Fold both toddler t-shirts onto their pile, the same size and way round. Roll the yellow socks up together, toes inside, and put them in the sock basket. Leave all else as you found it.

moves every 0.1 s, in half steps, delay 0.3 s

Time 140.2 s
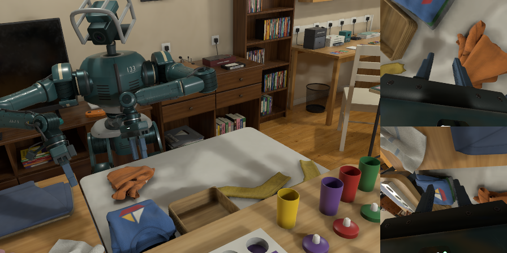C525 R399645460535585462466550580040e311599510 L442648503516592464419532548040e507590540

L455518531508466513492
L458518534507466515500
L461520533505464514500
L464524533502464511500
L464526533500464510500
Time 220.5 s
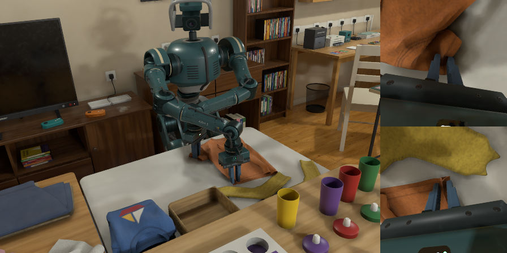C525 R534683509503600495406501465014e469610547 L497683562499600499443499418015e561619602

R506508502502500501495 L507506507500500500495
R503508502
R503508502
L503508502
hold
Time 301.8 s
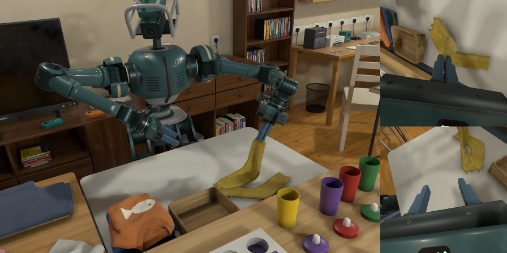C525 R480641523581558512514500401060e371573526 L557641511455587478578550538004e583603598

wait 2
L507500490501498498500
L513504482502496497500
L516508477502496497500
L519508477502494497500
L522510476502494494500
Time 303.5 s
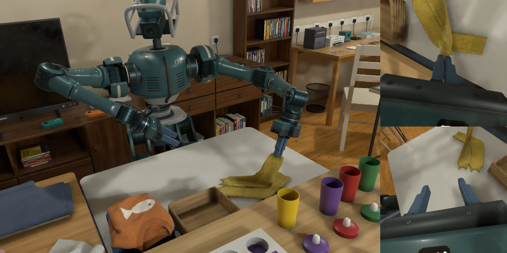C525 R480641523581558512514500401060e371573526 L571652498471594480576535555004e573602583

L520542517507490490500
L519544519507492490500
L518542520507492490500
L514538522507492490500
L511536525509494491500
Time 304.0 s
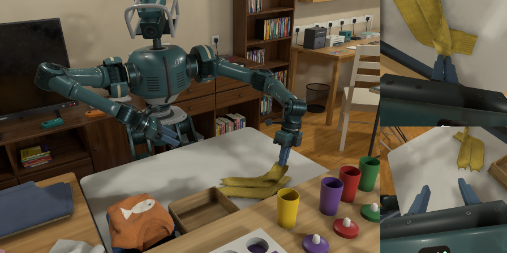C525 R480641523581558512514500401060e371573526 L576664502482597485573523564004e574606584

L508534523507496493500
L506528519506496495500
L504524518504498495500
L501520516502500497500
L499516512504500498500
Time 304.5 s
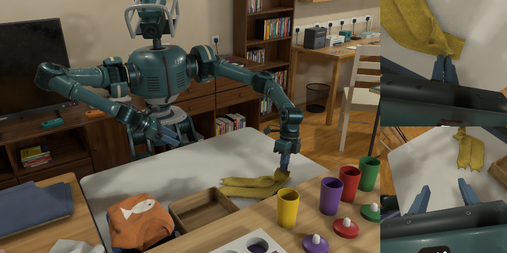C525 R480641523581558512514500401060e371573526 L579673508490599491571514569004e575609587

L500510507
L499506504501500498500
hold
hold
hold
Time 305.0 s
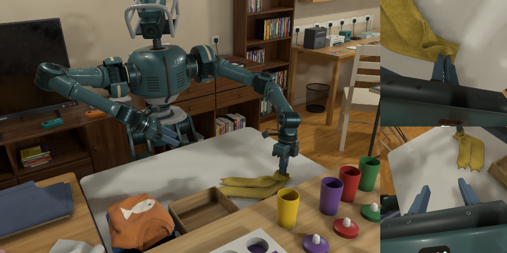C525 R480641523581558512514500401060e371573526 L579677510492599493571511569004e576610588

R512504497499502504500
R526508492499504512496
R537512487498506516500
R541516485498508516500
R545520483499508519500
R549522481498508523493
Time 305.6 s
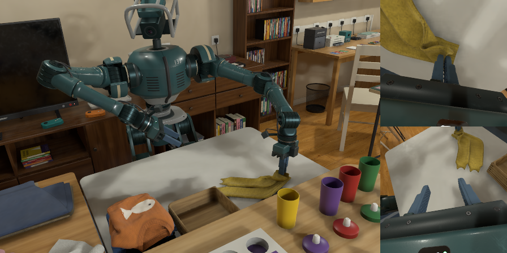C525 R485642522577563510512500401056e381566523 L579677511492599493571510569004e576610588

R553526482497510525500
R556530481497510525496
R557534482498510526500
R557534482497512528496
R557536482497512528500e612504527
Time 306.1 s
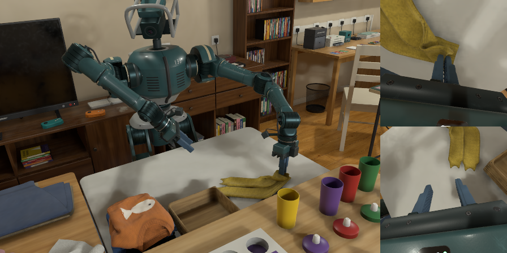C525 R499649517563578503504501400044e411554524 L579677511492599493571510569004e576610588

R556538484501510526495
R553542484502510524500
R551542485501510523497e580544516
R549542486501510523500e569554511
R545542488502510521500e560560509
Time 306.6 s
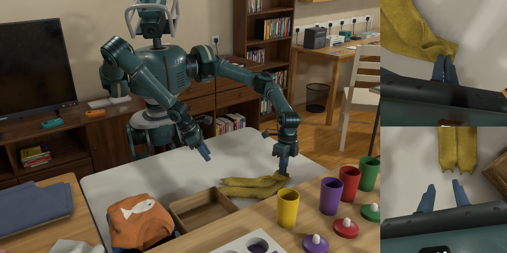C525 R513658513544590499495501400036e440557530 L579677510492599493571510569004e576610588

R540540489501508518500e551564508
R536538491500506517494e541564508
R530532492499506514500e534562505
R524524495500506510500e524550505
R512514497e514526505
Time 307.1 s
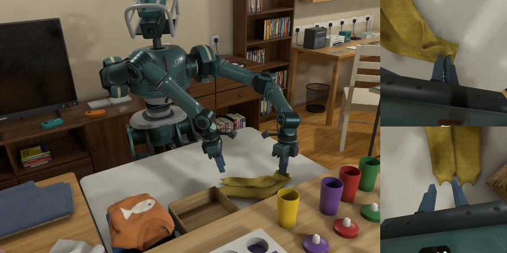C525 R525669509525597498486501401028e455574532 L579677511492599493571510569004e576610588

R504506498499500502500e503512500
Re498502499
hold
hold
R506506502
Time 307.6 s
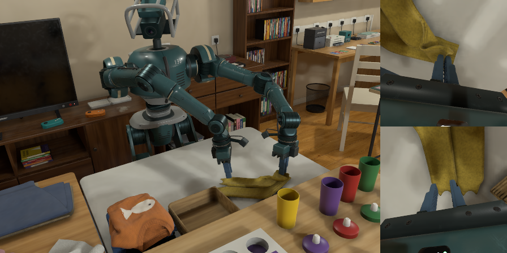C525 R529674508518598497483500401027e459581533 L579677511492599493571511569004e576610588

R512516501e504522501
R514524501e502536497
R514526501e502540497
R513524499e502534501
R512520501e505528504
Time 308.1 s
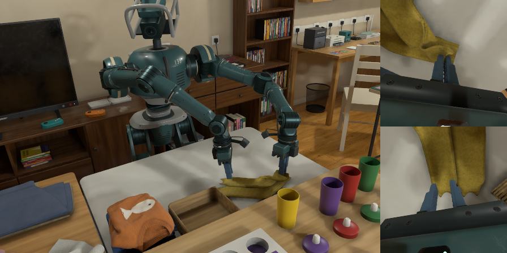C525 R531676508519598497483500401027e460585533 L579677511492599493571511569004e576610588

Re502516501
R502504501
hold
hold
hold
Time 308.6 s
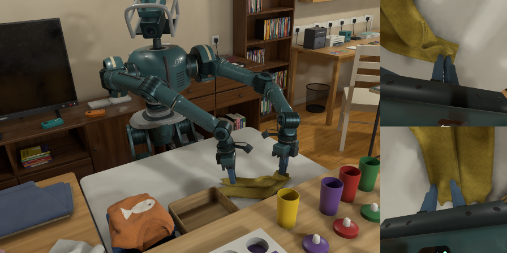C525 R533681508519598497483500401027e460592533 L579677511492599493571511569004e576610588

R501502498
R501506498
R502506501
R502504501
R502506501
R500506500
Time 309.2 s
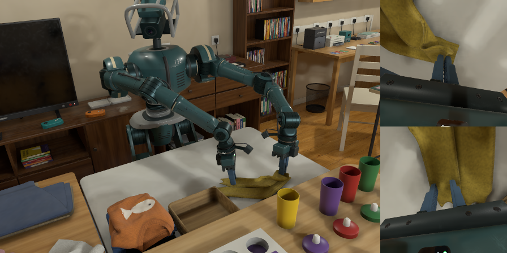C525 R533682508519598497483500401027e461593533 L579677510492599493571511569004e576610588

R500506500
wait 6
R500506500501500498495
hold
R500506500500500500500
hold
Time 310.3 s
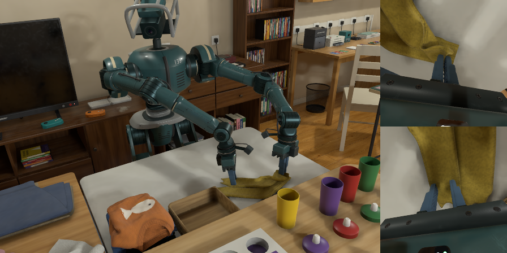C525 R533682508519598497483500401026e461593533 L579677511492599493571511569004e576610588

R499506502500500500495
hold
R499506502
hold
R499506502500500500494
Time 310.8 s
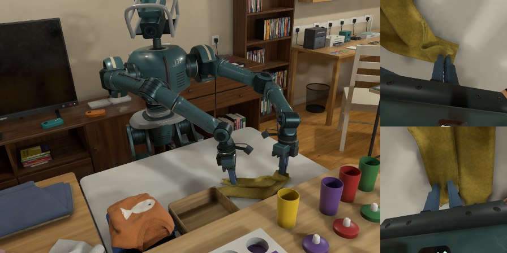C525 R534682508519598496483500401017e461593533 L579677511492599493571511569004e576610588

hold
hold
R499508502502500501500
R499506502502500501494
R499506502502500501494
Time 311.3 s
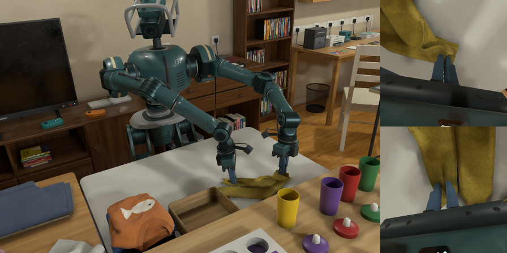C525 R534682508520598496483499401011e461593533 L579677511492599493571511569004e576610588

hold
hold
R499508502500500500500
hold
R499506502
hold
